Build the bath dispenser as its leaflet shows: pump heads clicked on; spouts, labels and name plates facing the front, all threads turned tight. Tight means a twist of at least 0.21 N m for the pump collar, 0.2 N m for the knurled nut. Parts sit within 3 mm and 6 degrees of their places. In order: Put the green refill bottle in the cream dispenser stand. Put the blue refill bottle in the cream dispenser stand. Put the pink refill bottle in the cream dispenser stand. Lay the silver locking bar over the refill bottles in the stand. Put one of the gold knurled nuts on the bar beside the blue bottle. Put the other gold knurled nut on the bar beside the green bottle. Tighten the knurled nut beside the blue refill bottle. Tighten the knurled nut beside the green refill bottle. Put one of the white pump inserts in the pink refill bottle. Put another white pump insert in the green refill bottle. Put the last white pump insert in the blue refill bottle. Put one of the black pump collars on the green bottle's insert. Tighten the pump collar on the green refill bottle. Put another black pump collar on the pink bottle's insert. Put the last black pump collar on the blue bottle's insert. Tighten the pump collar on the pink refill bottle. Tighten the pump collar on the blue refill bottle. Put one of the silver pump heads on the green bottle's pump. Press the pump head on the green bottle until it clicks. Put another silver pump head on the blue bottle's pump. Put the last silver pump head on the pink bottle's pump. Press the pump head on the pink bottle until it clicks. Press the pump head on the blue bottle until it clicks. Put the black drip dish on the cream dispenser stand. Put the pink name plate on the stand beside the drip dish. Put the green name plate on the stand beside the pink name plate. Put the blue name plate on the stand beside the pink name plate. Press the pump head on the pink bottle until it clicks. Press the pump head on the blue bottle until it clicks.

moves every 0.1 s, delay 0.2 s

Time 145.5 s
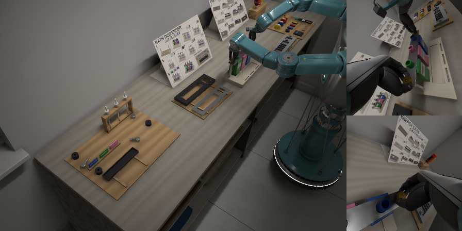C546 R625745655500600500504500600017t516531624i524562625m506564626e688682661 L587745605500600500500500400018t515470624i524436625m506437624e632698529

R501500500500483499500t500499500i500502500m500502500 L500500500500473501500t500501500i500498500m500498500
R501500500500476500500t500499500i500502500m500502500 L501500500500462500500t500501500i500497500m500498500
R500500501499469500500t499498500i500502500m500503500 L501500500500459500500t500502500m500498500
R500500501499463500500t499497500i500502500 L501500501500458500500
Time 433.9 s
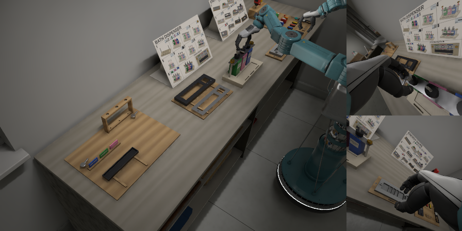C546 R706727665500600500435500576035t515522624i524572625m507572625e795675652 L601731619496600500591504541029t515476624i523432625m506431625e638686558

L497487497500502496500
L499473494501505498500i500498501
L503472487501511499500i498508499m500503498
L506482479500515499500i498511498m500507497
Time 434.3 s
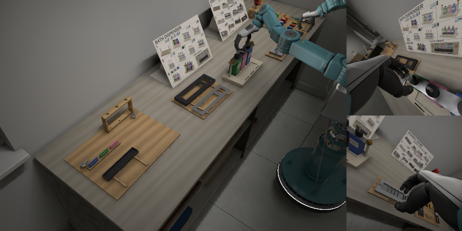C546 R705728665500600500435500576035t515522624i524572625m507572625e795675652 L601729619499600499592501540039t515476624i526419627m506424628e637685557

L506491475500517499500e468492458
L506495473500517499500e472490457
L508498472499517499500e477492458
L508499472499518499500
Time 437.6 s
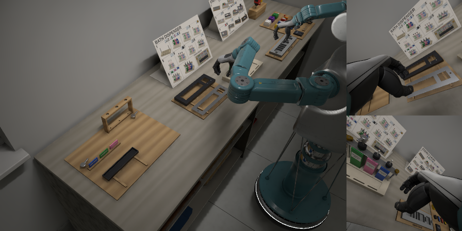C546 R657728633500600500435500576035t515522624i524572625m507572625e747675619 L562728550500600500590500457032t515476624i524430625m506429626e563685469

B509570500
B509569499
B509568499
B508566500
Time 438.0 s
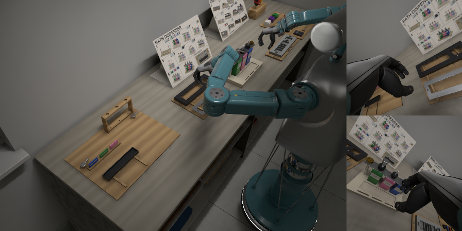C546 R631728615500600500435500576035t515522624i524572625m507572625e720675602 L536728532500600500590500457032t515476624i524430625m506429626e536685451

B508564500
B508560500
B507556500
B506552500
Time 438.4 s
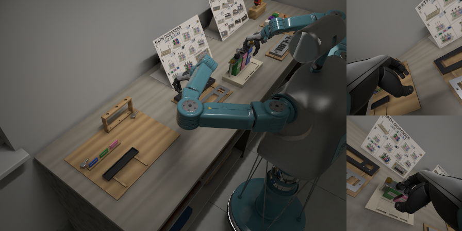C546 R606728598500600500435500576035t515522624i524572625m507572625e696675585 L511728516500600500590500456032t515476624i524430625m506429626e512685434

B506547500
B506542500
B505536500
B504530500
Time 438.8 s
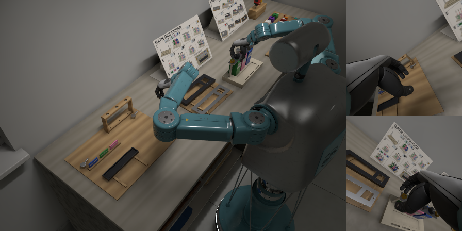C546 R586728585500600500435500576035t515522624i524572625m507572625e676675572 L491728502500600500590500456032t515476624i524430625m506429626e492685421

B503524500
B502517500
B501510500
hold
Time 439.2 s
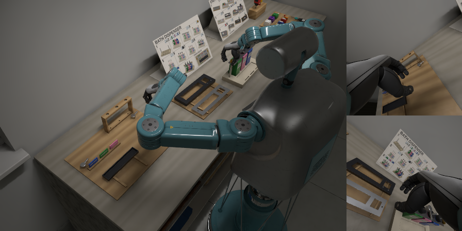C546 R575728577500600500435500576035t515522624i524572625m507572625e664675564 L480728495500600500590500456032t515476624i524430625m506429626e480685413

hold
hold
hold
hold
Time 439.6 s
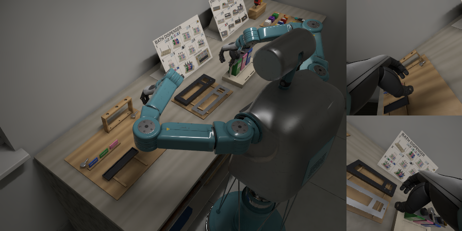C546 R573728576500600500435500576035t515522624i524572625m507572625e662675562 L478728493500600500590500456032t515476624i524430625m506429626e478685412

Lm500501500
Lt500504502i499494502m500506497
Lt500516502i497482502m499518485
Lt500528500i494472500m499524468
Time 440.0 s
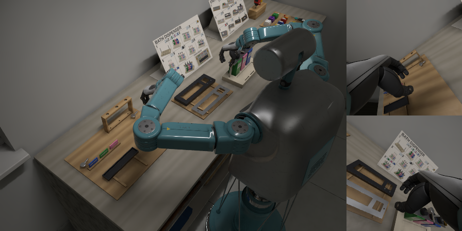C546 R573728576500600500435500576035t515522624i524572625m507572625e662675563 L478728493500600500590500456032t515476624i524430625m506430626e478685412

Lt500530498i493472497m500520458
Lt501522497i494481496m501509465
Lm501502480
hold
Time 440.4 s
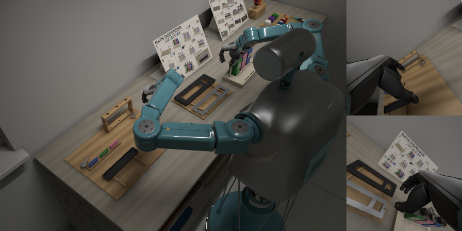C546 R573728576500600500435500576035t515522624i524572625m507572625e662675562 L478728493500600500590500456063t515505625i518399625m506456587e478685412

hold
hold
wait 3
L496495504502497499500t500491501i500512502
L491492508505494498500t500485501i500518502
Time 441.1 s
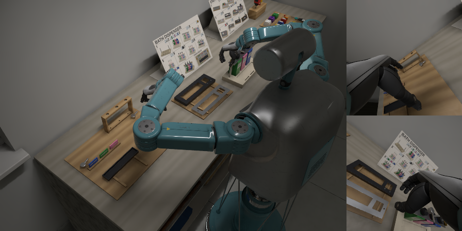C546 R573728576500600500435500576035t515522624i524572625m507572625e662675562 L478728493500600500590500456072t516512623i516394623m506456575e478685412

L485500513508491497500t500485501i500517502
L480513516510489497500t499487500i499513500
L479521517511487497500t499487500i499512500
L480523517511487497500t500486500i500511500
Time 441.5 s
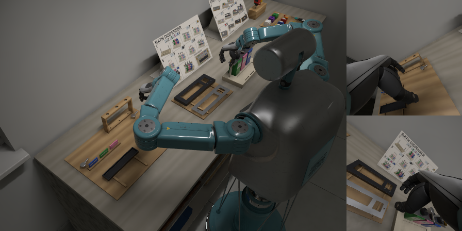C546 R573728576500600500435500576035t515522624i524572625m507572625e662675562 L473727498503600509594500466048t516497624i516412626m506456575e478685413

L481524517512487498500t500488500i500511500
L481524517512487499500t500491500i500505500
L481525516512486499500t500498500i500504500e502514509
L482525515512486499500t500498500
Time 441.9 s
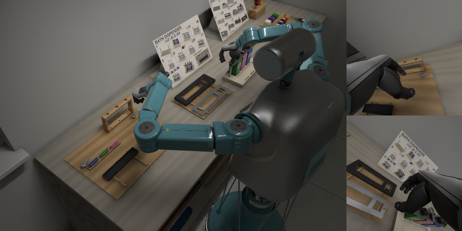C546 R573728576500600500435500576035t515522624i524572625m507572625e662675563 L465737506504597526599500484027t515483624i515425626m506456575e479692416

L483526515512487500500i500505499m500500499
L483526515512487501500t501489498i502513497m500500497
L484527515512487502500t500498500i500503500m500500499
L485528515512487502500i500497501m500500501
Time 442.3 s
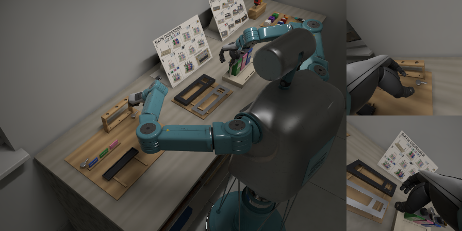C546 R573728576500600500435500576035t515522624i524572625m507572625e662675563 L457748514499591542600499504022t515480624i515429625m506456574e480699420

L486528514512487503500
L487528513511487503500e510519518
L491529510509489503500t500501500e510517516
L494527505506492502500
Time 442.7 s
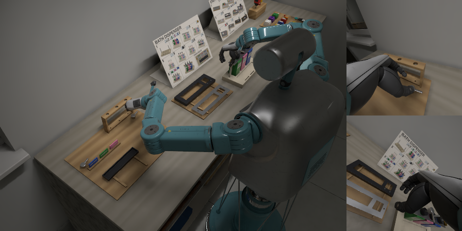C546 R573728576500600500435500576035t515522624i524572625m507572625e662675563 L450759520487582556597500524020t515478624i516429626m506457574e483708427

L498517502503496502500
L499505500
hold
hold
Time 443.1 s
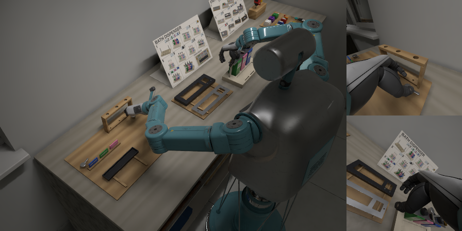C546 R573728576500600500435500576035t515522624i524572625m507572625e662675563 L447768523479577561594500533021t515478624i516428626m506456574e487714432

L501510501500500499500
L501519501
L501523501
L500521500
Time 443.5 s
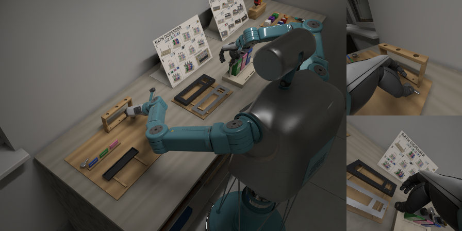C546 R573728576500600500435500576035t515522624i524572625m507572625e662675563 L448771523479577561594500533021t515478624i516428626m506456574e487715432

L501514500
hold
hold
hold
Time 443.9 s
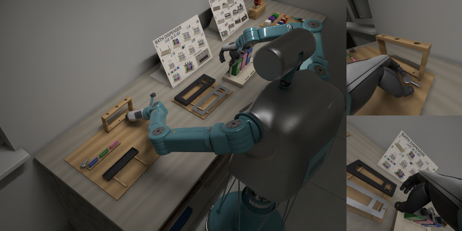C546 R573728576500600500435500576035t515522624i524572625m507572625e662675563 L448778523479577561594500533021t515478624i516428626m506456574e490719434

hold
Lt500495500i500505500
hold
Lt500495500i500506500
Lt500496500i500506500
Lt500496500i500506500
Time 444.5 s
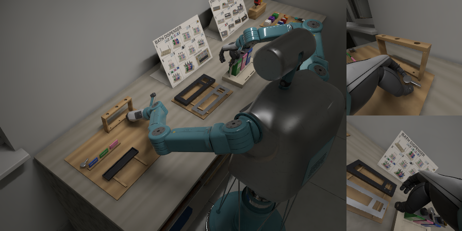C546 R573728576500600500435500576035t515522624i524572625m507572625e662675562 L448778523479577561594500533015t515475624i516432626m506456574e490719434

Lt500496500i500506500
Lt500499500i500503499
Lt500495499i500506498m500500498
Lt500493498i501507497m500500497
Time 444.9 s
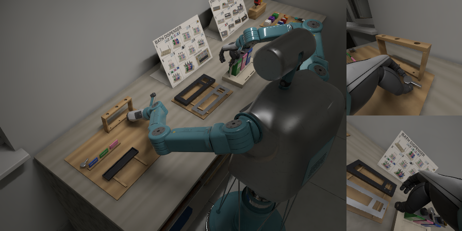C546 R573728576500600500435500576035t515522624i524572625m507572625e662675562 L448778523479577561594500533010t515472625i515437626m506456574e490719434

hold
Lt500492498i501507498m500500497
Lm500500497
Lm500500497
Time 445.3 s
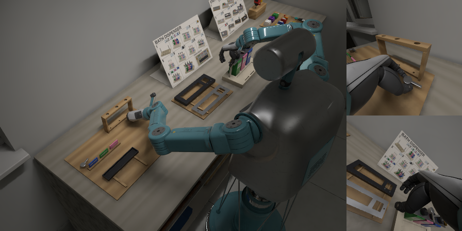C546 R573728576500600500435500576035t515522624i524572625m507572625e662675562 L448778523479577561594500533009t515471624i516439625m506456572e490719434

hold
Lm500500497
hold
L500499500
L500494500m500500497
L500489500
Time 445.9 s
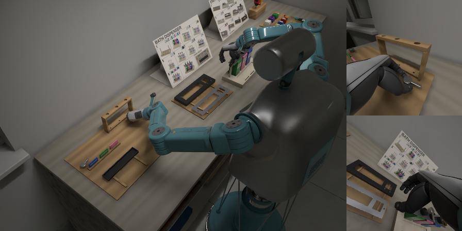C546 R573728576500600500435500576035t515522624i524572625m507572625e662675563 L448778523479577561594500533009t515471624i515438625m507456567e490719434

L500487499500505500500t501492498e493490491
L500488497500511500500i501508498m500499498e490488483
L502489494500516500500e489489476
L504492492500518500500e490490473
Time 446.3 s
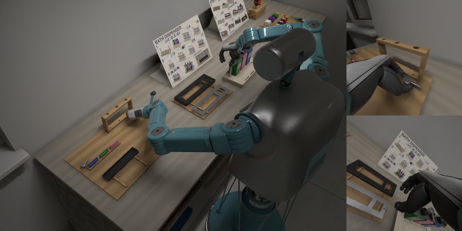C546 R573728576500600500435500576035t515522624i524572625m507572625e662675562 L448774523481577561595500530009t515471624i515438625m507456564e488717432

L505493491500519500500e491489473
L505494491501519500500e492489475
L505495491501519500500
L506498490500519499500
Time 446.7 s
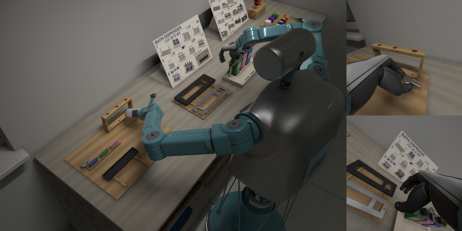C546 R573728576500600500435500576035t515522624i524572625m507572625e662675562 L450771520496577564600500506009t515471624i515438625m507455563e484713422

L506498490500519500500
L506498490500519500500
L506500490500519499500
L506501491500519499500
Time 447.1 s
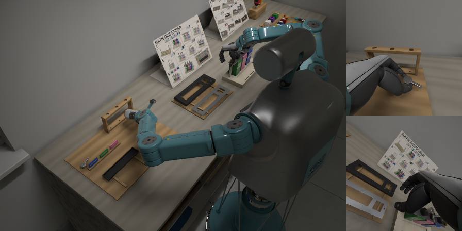C546 R573728576500600500435500576035t515522624i524572625m507572625e662675562 L453769516514577563597500478009t515471624i515438625m507455563e481708413

L506503492500519500500
L506504492500519500500
L504508494500517500500
L500510496500513501500
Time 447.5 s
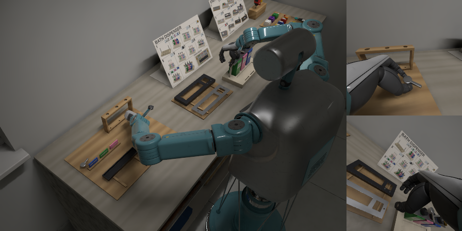C546 R573728576500600500435500576035t515522624i524572625m507572625e662675562 L457770512532577556587500451009t515471624i515438625m507455563e480701410

L499508497499508500500
hold
L501501499
hold
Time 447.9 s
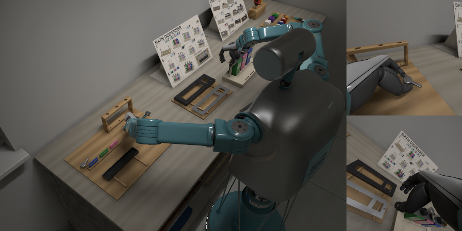C546 R573728576500600500435500576035t515522624i524572625m507572625e662675563 L458773510541577549576500435009t515471624i515438625m507455563e479690421

L501502500500500501500
L502506501499499504500
L502511500499497506500
L500508499499497505500
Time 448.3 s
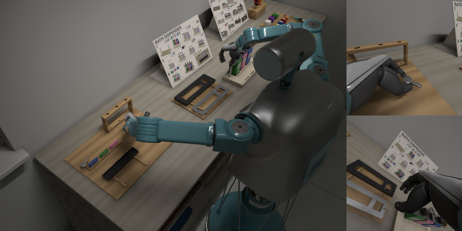C546 R573728576500600500435500576035t515522624i524572625m507572625e662675562 L458773510542577549576500435009t515471624i515438625m507455563e479690421

hold
hold
hold
hold
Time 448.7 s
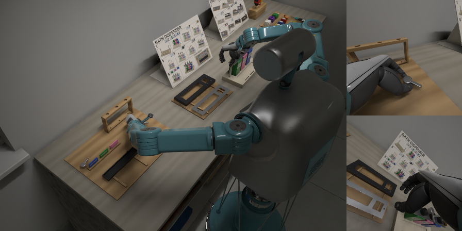C546 R573728576500600500435500576035t515522624i524572625m507572625e662675562 L458776509535580549578504437009t515471624i515438625m507455563e479698415

hold
hold
L501501500
hold
L500500500
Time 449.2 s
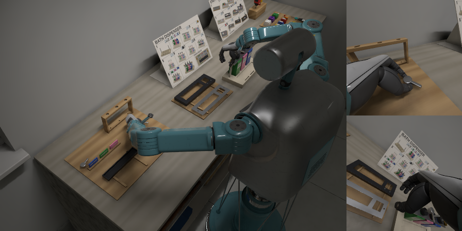C546 R573728576500600500435500576035t515522624i524572625m507572625e662675562 L458776510535580549578504437009t515471624i515438625m507455563e479698415

hold
hold
L500501500
L500504500
L500506500
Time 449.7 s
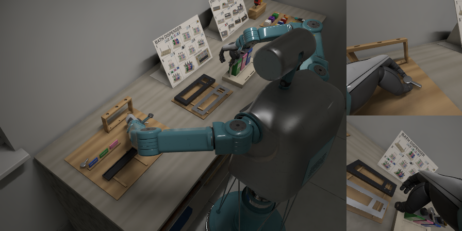C546 R573728576500600500435500576035t515522624i524572625m507572625e662675562 L458776510535580549578504437009t515471624i515438625m507455563e479698415

L499506500
L499504500
L501500500
L501499501
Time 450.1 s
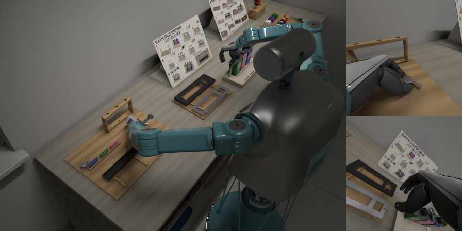C546 R573728576500600500435500576035t515522624i524572625m507572625e662675563 L458778509535580549578504437009t516471624i515438625m507455563e479699416

hold
hold
hold
hold
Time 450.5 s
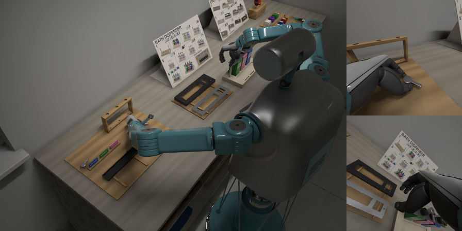C546 R573728576500600500435500576035t515522624i524572625m507572625e662675563 L458778510535580549578504437009t516471624i515438625m507455563e479699416

Lt500495499i501505499
Lt500499500i500501500
Lt500501500i500499500
Lt500502500i500499500
Lt500502500i500498500
Lt500503500i500498500
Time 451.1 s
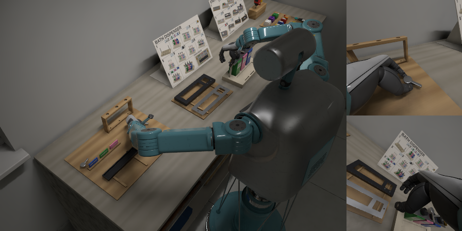C546 R573728576500600500435500576035t515522624i524572625m507572625e662675562 L458778510535580549578504437011t515472624i515437626m507455563e479700416

Lt500508500i500492500m500501503
Lt500507500m500502504
Li500494500m500501508
Lm500501507
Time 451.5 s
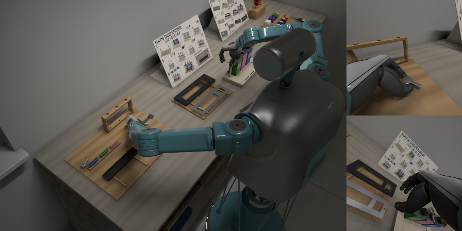C546 R573728576500600500435500576035t515522624i524572625m507572625e662675562 L458778510535580549578504437016t515475624i515434626m507455563e479700416

Lm500500506
Lm500500504
hold
hold
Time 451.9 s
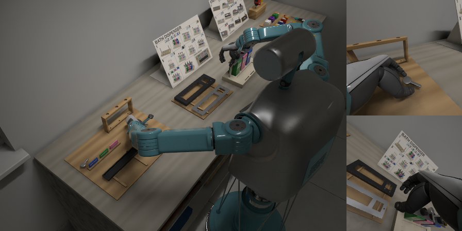C546 R573728576500600500435500576035t515522624i524572625m507572625e662675562 L458778510535580549578504437022t515480624i515428626m507457572e479699416

L500496500
L500486500
L500477500t500499500
L500474500
L500478500
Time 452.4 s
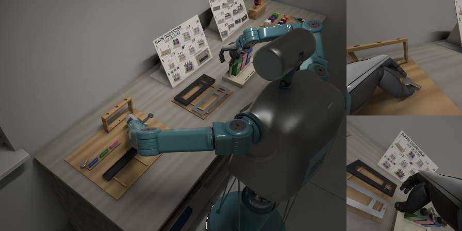C546 R573728576500600500435500576035t515522624i524572625m507572625e662675563 L458775510535580549578504437023t515480624i515428626m507457574e479698415

L500489500
L500497500
L501500500
hold
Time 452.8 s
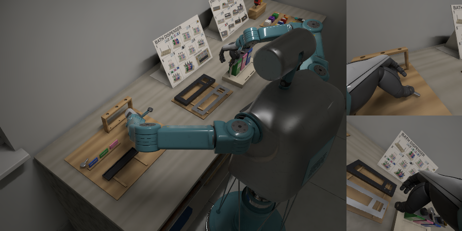C546 R573728576500600500435500576035t515522624i524572625m507572625e662675562 L458767510535580549578504437022t516479624i515428626m507457574e478690414

hold
L501488502498502502500
L502477504495504504500
L503475504493504505500
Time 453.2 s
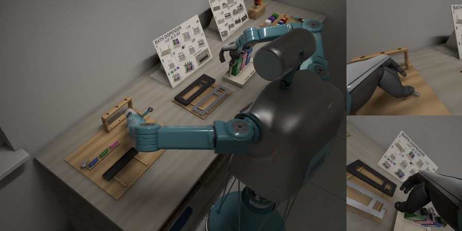C546 R573728576500600500435500576035t515522624i524572625m507572625e662675562 L458766509535580548578504437022t516479624i515428626m507457574e478690414

L504480503493504505500
L503483503494504505500e505472514
L504483505493505505500e504480509
L507479507491507507500e502488500
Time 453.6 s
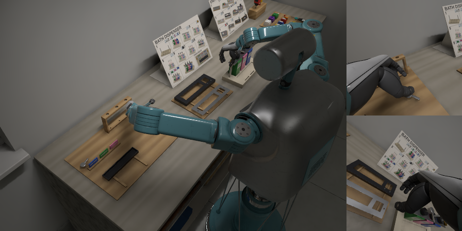C546 R573728576500600500435500576035t515522624i524572625m507572625e662675562 L459757511531586539573504432022t516479624i515428626m507457574e479676420

L511472509489509509500e502489498
L512468510488509510500e503488501
L512467510488509511500e503490504
L512470510489509512500e503492506
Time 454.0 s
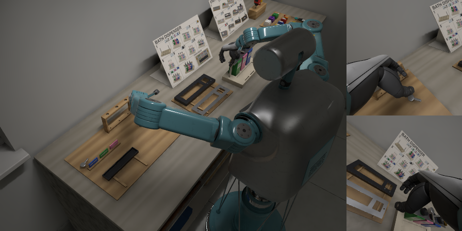C546 R573728576500600500435500576035t515522624i524572625m507572625e662675562 L462747513524594524566503425022t516479624i515428626m507457574e481669421

L511469511490509512500e504491509
L512471511490508512500e504493510
L511474510491508511500e504494511
L507483506495505507500
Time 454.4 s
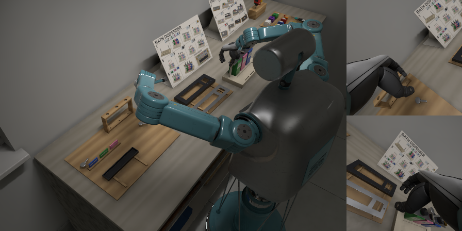C546 R573728576500600500435500576035t515522624i524572625m507572625e662675563 L467734517509599506555501416022t516479624i515428626m507457574e482665423

hold
hold
hold
hold
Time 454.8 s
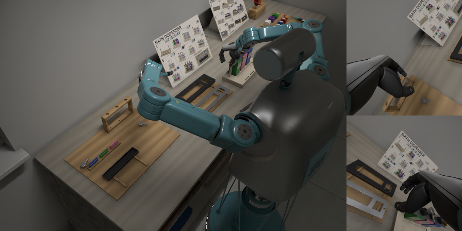C546 R573728576500600500435500576035t515522624i524572625m507572625e662675563 L469728519500600500550500413022t516479624i515428626m507457574e484662427

hold
B499503501
B497513506
B494528512
B492542517
B490551521
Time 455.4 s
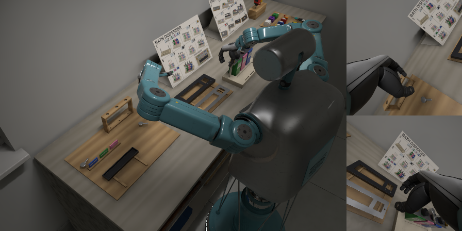C546 R571728575500600500434500576035t515522624i524572625m507572625e660675561 L467728517500600500550500414022t516479624i515428626m507457574e483662424

B488553522
B489550521
B491542517
B494529512
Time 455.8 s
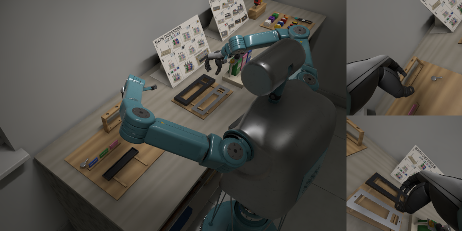C546 R549728554500600500430500571035t515522624i524572625m507572625e640675547 L449728490500600500556500417022t516479624i515428626m507457574e471662399

B497514506
B499508504
B500516507
B499532513
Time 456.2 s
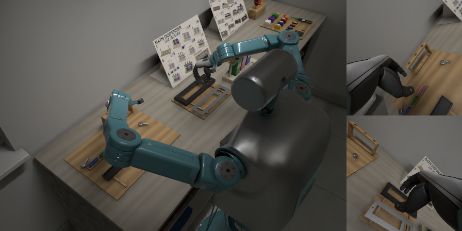C546 R536727540500600500427500569035t515522624i524572625m507572625e627675536 L439728471501600501559500419022t516479624i515428626m507457574e464663382

B498546519
B498553522
B498554522
B498550520
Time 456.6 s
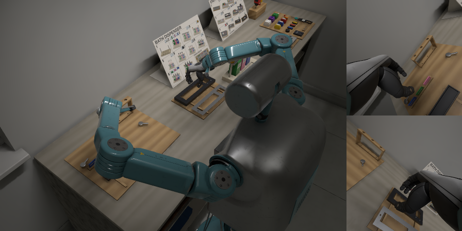C546 R523728529500600500425500566035t515522624i524572625m507572625e614675528 L429728457500600500562500421022t516479624i515428626m507457574e457662368

B498540516
B499526510
B500510504
hold
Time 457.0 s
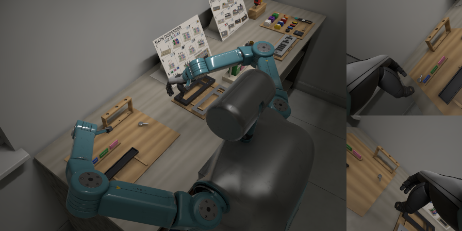C546 R502728507500600500421500561035t515522624i524572625m507572625e593675513 L412728430500600501566500425022t516479624i515428626m507457574e446662343

hold
hold
hold
hold
